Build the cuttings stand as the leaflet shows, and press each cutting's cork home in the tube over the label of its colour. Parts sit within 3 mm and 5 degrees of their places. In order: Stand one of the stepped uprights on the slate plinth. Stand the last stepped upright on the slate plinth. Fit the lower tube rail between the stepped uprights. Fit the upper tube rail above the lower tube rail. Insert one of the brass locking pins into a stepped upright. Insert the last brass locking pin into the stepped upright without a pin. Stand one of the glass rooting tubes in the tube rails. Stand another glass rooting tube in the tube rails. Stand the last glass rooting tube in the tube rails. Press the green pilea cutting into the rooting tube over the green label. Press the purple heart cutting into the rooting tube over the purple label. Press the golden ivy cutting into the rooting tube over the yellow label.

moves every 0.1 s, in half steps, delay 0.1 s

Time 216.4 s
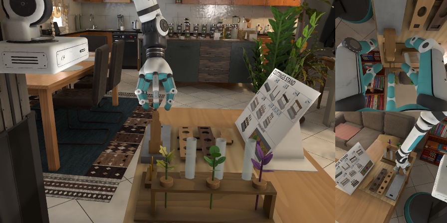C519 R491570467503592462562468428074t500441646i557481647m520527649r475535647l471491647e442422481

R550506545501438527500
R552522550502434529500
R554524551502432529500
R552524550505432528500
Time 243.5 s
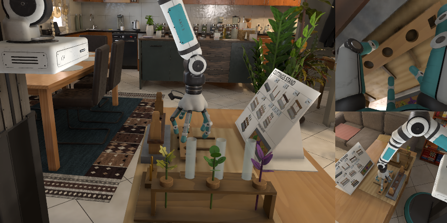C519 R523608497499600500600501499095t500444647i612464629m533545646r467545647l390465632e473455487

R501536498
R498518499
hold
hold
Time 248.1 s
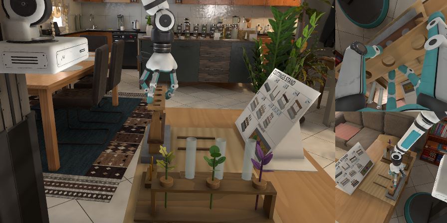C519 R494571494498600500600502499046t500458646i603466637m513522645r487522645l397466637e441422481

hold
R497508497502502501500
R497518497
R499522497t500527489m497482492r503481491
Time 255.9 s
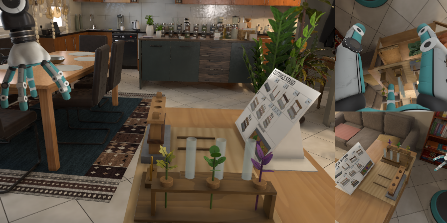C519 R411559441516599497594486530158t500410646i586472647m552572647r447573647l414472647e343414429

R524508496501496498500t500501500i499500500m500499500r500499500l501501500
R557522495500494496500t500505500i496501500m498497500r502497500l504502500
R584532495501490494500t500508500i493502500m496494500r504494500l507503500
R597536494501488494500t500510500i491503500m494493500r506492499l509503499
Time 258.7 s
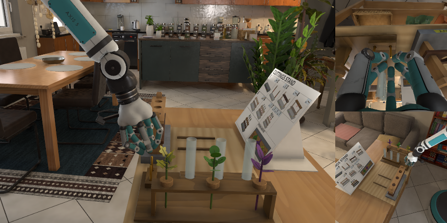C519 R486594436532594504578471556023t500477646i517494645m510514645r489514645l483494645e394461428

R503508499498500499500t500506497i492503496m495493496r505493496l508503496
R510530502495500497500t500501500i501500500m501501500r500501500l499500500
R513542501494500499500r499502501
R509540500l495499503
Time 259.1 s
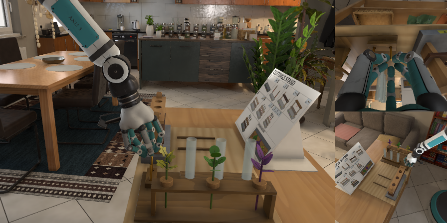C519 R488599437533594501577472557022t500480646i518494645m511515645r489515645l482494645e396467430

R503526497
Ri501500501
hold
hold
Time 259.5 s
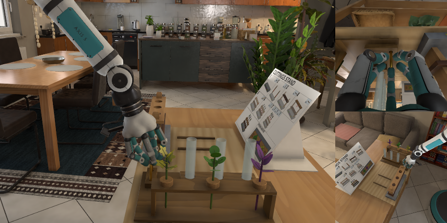C519 R489603437533594501577473557026t500479646i520494646m512517646r488517646l480494647e397470430

hold
Rt500503500i497501500m498498500r501498500l504501499
Rt500505500i495501500m498497500r502497500l506501499
Rt500505500i495501500m497497500l505501500
Rt500505500i495502500m497496500r503497500l504501500
Rt500505500i495502500m497496500r503497500l504502500
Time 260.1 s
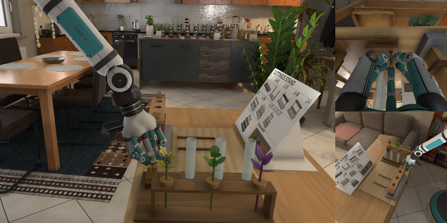C519 R489603437533594501577472557019t500483647i516494647m511515646r489515646l484495647e397470430

Rt500505500i495502500m497496500r503496500l505502500
Rt500504500i496501500m497496500r502496500l505502500
Rt500501500i498500499m499498500l502500500
Rt500506497i491503495m496494496r504494496l508502495
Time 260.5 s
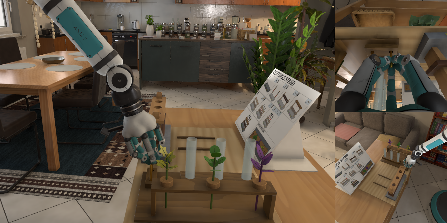C519 R489603437533594501577472557009t500488647i512496647m507511647r492511647l488497647e397470430

Rt500502499i498501499m499498499r502497499l502500499
Rr501499499l502501499
Rt500504498i494502497m496495497r504495497l506502497
Rt500508495i488504493m493490493r507490493l512504493
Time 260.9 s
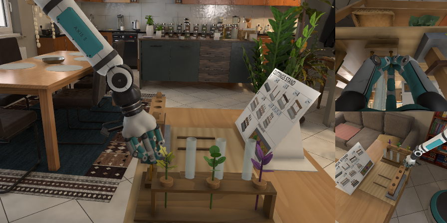C519 R489603437533594501577472557006t500490646i510497647m507509646r493509646l490497646e397470430

Rt500509494i487504491m492489492r508489492l513504492
Rt500507496i489504493m493491493r507491493l511503493
R498486499i490503493
R498462499t500508495i488504492m492490492r508490492l512504492
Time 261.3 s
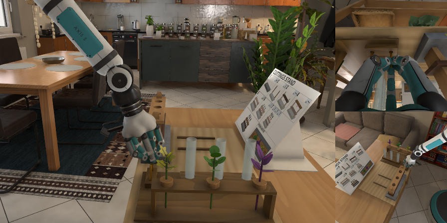C519 R488603437533594501577473557003t500491645i508497646m506508646r494508646l491497646e397470430

R483446503493488501500t500508495
R456448510479468508500
R434456520469452514500t500508495i487504492m492489492l513504492
R422460526462442516500t500509495i487504491r508490492
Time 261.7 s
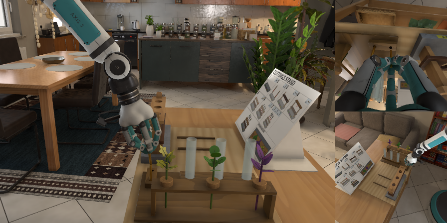C519 R484594438531595498571478566002t500491645i508497645m505508645r494508645l492497646e394461431

R421464528459438517500
R424466531458436516500
R432470537458436514500
R442474544457436511500
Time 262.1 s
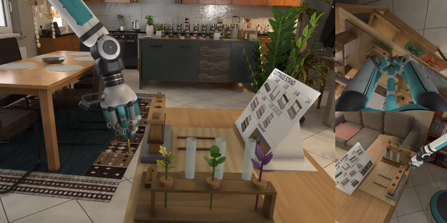C519 R469587444523596483536508593002t500491645i508497645m506507645r494508645l492497646e387451439

R454480552458436509500t500508495i488504492m492490492r507491493
R464484558457436507500
R472486566456436504500i488504493l512504493
R480488572457436502500
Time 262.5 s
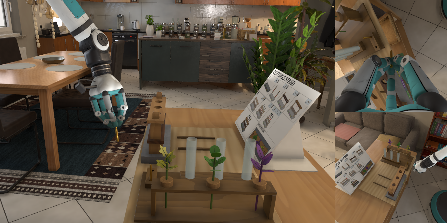C519 R459582455529590466489538592002t500491645i508497645m506507645r494508645l492497646e381447451

R485492577458436501500
R489496581458436496500
R493496587457436493500t500507496m492491493r507492494l511504493
R495496588458436492500
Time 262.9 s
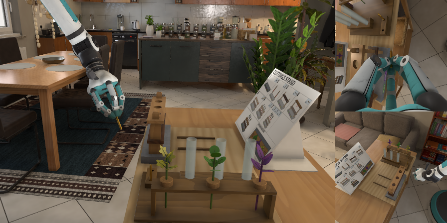C519 R457580471547577457451563560002t500491645i508497646m506507645r494508645l492497646e376450464

R495494588457438489500i489504493
R493494587458440487500m493491494
R493496587459442483500m493492494r506493495l510504493
R495498583462444482500t500506496i489503493
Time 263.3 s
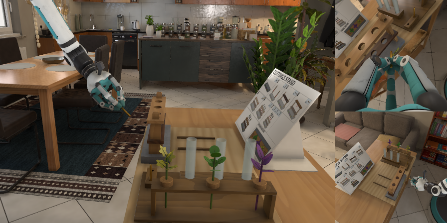C519 R458579493573558463439579504002t500491646i508497646m506508646r494508645l492497646e370458478

R497500582463446481500
R502500582466450478500
R507504580469452477500t500507496m492490492r507492494l511504493
R512508578471456476500i487504491m491489491r508491493l512504492
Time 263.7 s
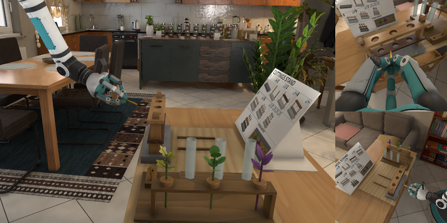C519 R459578509589541479454582466003t500491645i508497646m506508646r494508645l492498645e368465484

R524508564477464478500t500508495l513504492
R537506539487478485500i487505491
R535500514495488491500
R519498502
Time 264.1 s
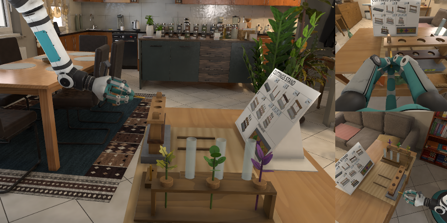C519 R464580524597526496477578442002t500491645i508497645m505508645r494508645l492497645e370476487

Rt500509495i486505491m491488491r508490492l514505491
R500496496500500500500
hold
hold
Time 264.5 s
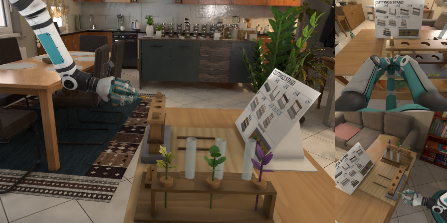C519 R467580525597524498480578441002t500492645i508497645m505507645r494508645l492497645e371477487

R497498497t500508495i487505491m491489491r508491493l513504492
hold
R496498498t500507496i487504492m492490492r507492494l512504493
Ri488504492
hold
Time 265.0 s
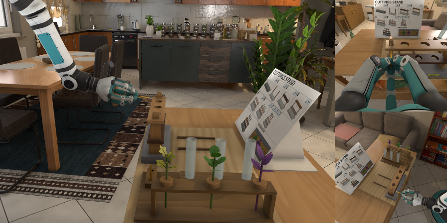C519 R467580524597524498479578441002t500492645i508497646m505508645r494508645l492497646e371477487

hold
R497498497500500496500
R499498497501500489500t500506497i489504493m492491493r507493495l511504493
R499498497501500487500
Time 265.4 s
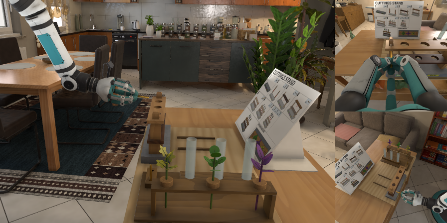C519 R467580524598522498481579441002t500491645i508497646m505508645r494508645l492497646e371477487

R499498497501500489500m493491493l510504493
R499498497501500489500i490504494m493492494r506494495l510504494
R501498498501500487500t500505497i491503494m494492494r505494496l509503495
R503500497501500489500m494493494r505495496l508503495
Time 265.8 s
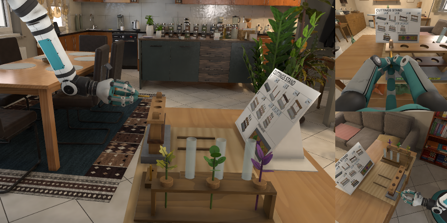C519 R467580524599514498488580441002t500491646i509497646m505508646r494508645l492497646e372482488

R505498498499502493500t500504497i492503495m494493495
R503498497
R499498497501500498500i491503495
R499496497t500506497i489504493m492490493r506493495l511504494
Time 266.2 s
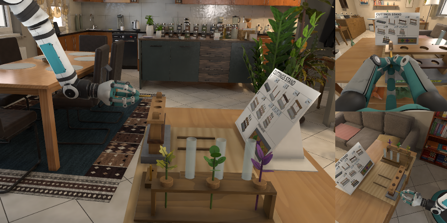C519 R468580524599510497491580441003t500491645i509497646m506508646r494508645l492497646e372485488

Rt500508496i487505491m491489491r507492493l512504492
Rr507491493
Rt500507496m492490492r507492494
Rt500506496i489504492l511504493
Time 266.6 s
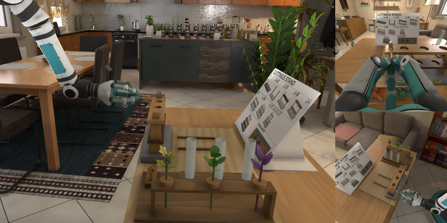C519 R469580524600509498491581441002t500492646i508497645m505508645r494508645l492497646e372485488

R498496499i489504493m493491493r506493495
Rt500506497l510503494
Rm492490492r507493494l511504493
Rt500507496i487504492m492489492r507492494l512504493
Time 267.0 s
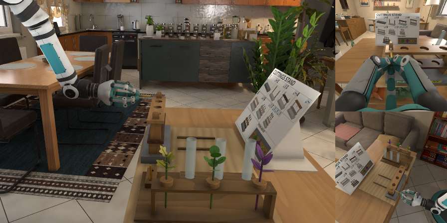C519 R469580524600509498491581441002t500491646i508497645m506508645r494508645l492497646e372485488

hold
R505498498t500506496i489504493m493491493r506494495l510504493
R514498498t500505497i490504494r506494496l510503494
R523500497m493492494r505494496
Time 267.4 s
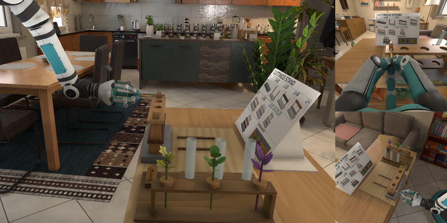C519 R470580524600509498491581441002t500491645i508497646m506508645r495508645l492497646e373486488

R525500498t500506497i489504493m492491493r506493495
R523500497
R523498497
R525498498
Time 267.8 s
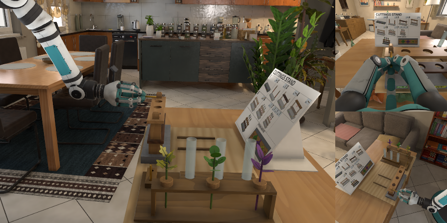C519 R475581524600509498491581441002t500491646i508497646m505508645r494508645l492497646e375488486

R525498498t500505497i491504494m494492494r505494496l509503494
R516498499r505495496
R507496499t500504497l508503495
hold
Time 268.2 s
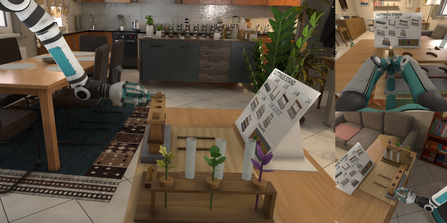C519 R480581524600509498491581441003t500491646i509497646m506508646r494508645l491497646e376490485

Rt500505497i491503494l509503495
Rt500507496i488504492m492490492r507493494l511504493
R497498497t500503498i494502496m496495496r503496497l506502496
Rt500499500i500501500m500500501r500500501l501500500
Ri501500500m500501500r500501500l499500500
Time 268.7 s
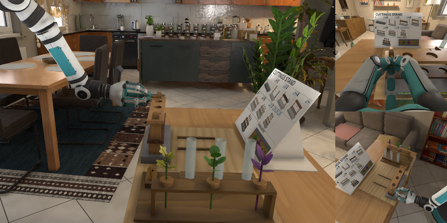C519 R480581524600509498491581441003t500491645i508497645m506508645r494508645l491497646e376490485

Rt500499500m500501500r500501500l499500500
Ri501500499m500501499r500501499
Rt500499500m501501500r499501500l499500500
Rt500495500i505498500m503504500r497504500l495498500
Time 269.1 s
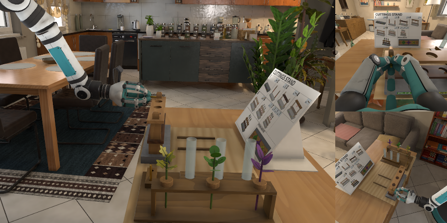C519 R480581524600509498491581441006t500489646i510497646m507510646r493510646l490497646e376490485

Rt500492500i508497500m505506500r495506500l491497499
Ri507498501l493497500
Rt500495501r497503501
Rt500498501i502499501m501502501r499502501
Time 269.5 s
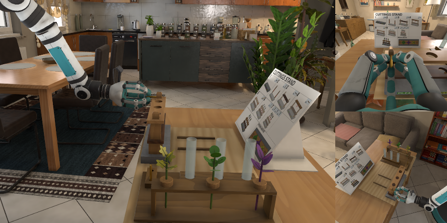C519 R480581524600509498491581441020t500482646i517495646m511515646r489515646l483494646e376490485

Rl499500501
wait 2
R477496498
R457494498
R463478499
R486468498
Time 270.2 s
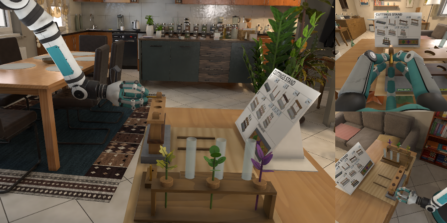C519 R476581524600509498491581441023t500480647i518494646m512516647r489516646l481494647e375488486

R506474496
R515488496
R521494498
R518496499
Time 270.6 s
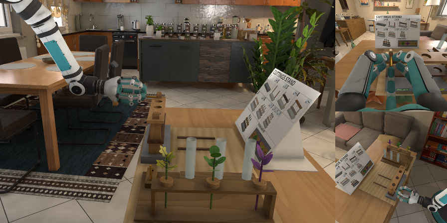C519 R476576524600509498491581442023t500480647i518494646m512516647r489516646l481494647e375484485

R516498499
R514498498
R508498497
hold
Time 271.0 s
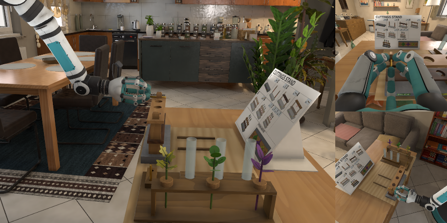C519 R480576524600509498491581441023t500480647i518494646m512516647r489516646l481494647e376486484

hold
R467496496t500499500i502500500m501501500r499501500l499500500
R439496490503504503500
R434494467508516510500t500499500
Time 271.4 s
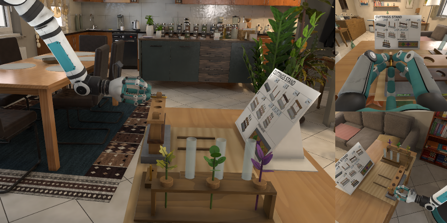C519 R476576524599510498491581442024t500480647i519494646m512517647r488516646l481494647e374483486

R446494445514526517500
R466496430520534523500
R483496426524540524500
R493494424527544523500
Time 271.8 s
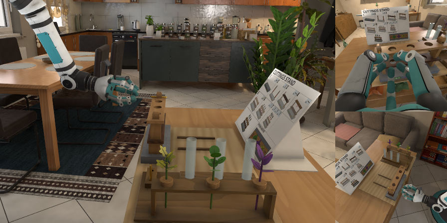C519 R466576512595524481470584455026t500479647i520494646m512517647r488517646l480494647e371472485

R494494422529544522500
R494494422532544521500
R494494422535546520500
R494494422536548518500
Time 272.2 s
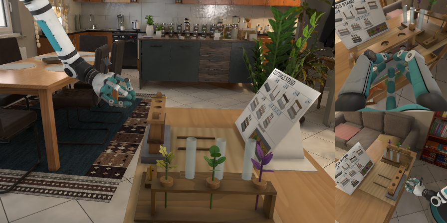C519 R465576497583541463450585483026t500479647i520494646m512517647r488517646l480494647e372465481

R495494421538550518500
R495494419539552516500
R495494416542554513500
R494494413543556511500
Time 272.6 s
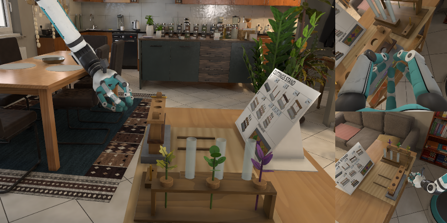C519 R463576481561562451442577526026t500479647i520494646m512517647r488517646l480494647e375457472

R494494412544558509500
R496496412545560507500
R500496414546562506500
R505498417545564503500
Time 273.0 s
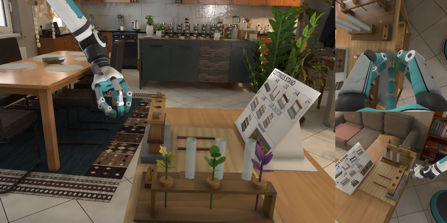C519 R461577463537581455459558570026t500479647i520494646m512517647r488517646l480494647e378449458

R512502422544564500500
R521506426546564497500
R528510429545564494500
R537514433542564491500
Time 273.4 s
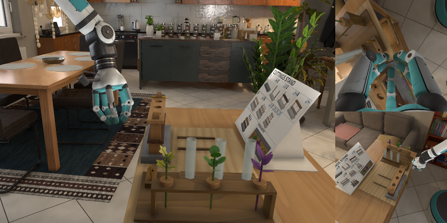C519 R463578447520594471500529596026t500479647i520494646m512517647r488517646l480494647e382446444

R546518438541564488500
R558522441542564486500
R565526444541564483500
R567530445539564483500
